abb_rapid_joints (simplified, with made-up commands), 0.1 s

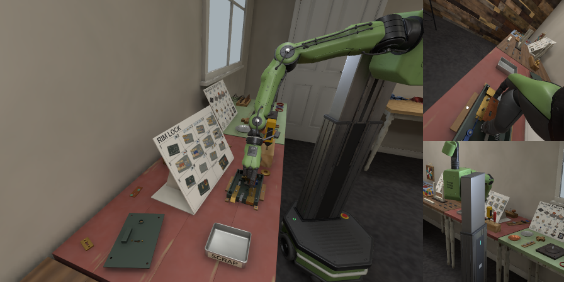R joints -54 70 69 8 92, 202 -628 63, -4 6 -100, 91 -42 -6, 37, tips 15 11 124, 15 80 125, 6 45 63, -10 42 56. Torso joints 803. Base. Camera 815 -870 550, -88 10 -45, 10 99 3
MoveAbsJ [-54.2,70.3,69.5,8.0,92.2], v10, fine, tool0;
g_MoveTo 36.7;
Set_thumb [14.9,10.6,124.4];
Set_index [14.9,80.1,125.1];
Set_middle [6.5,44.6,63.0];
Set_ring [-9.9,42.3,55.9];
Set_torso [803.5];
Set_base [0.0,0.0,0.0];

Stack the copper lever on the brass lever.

MoveAbsJ [-48.6,65.8,70.3,2.4,85.6], v300, fine, tool0;
g_MoveTo 21.7;
Set_thumb [15.4,19.4,123.5];
Set_index [16.3,71.5,124.5];
Set_ring [-9.9,42.4,55.8];
